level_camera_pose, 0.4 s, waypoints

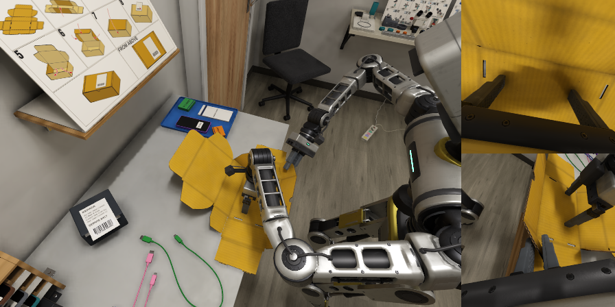R 250 722 567, -46 66 -60, -82 -58 -1, 14. L 103 755 461, -3 100 1, 34 0 94, 110. Base. Camera 770, 3 75 66, 100 -5 0
R563681392454566440418442499014 L526689365497600501534500594110 B500500500

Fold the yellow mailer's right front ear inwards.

R561680392449565443414462533013 L526693365496600501534500594110
